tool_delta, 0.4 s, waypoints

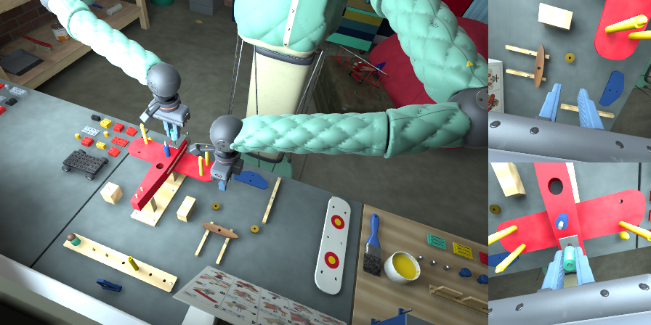R -175 665 628, 0 100 0, -94 0 35, 17. L 3 682 459, 0 100 0, 34 0 94, 28. Base. Camera 854, 7 78 62, 100 -9 0

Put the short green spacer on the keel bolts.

R500500526500501500483 L500499501500500500500 B500500500
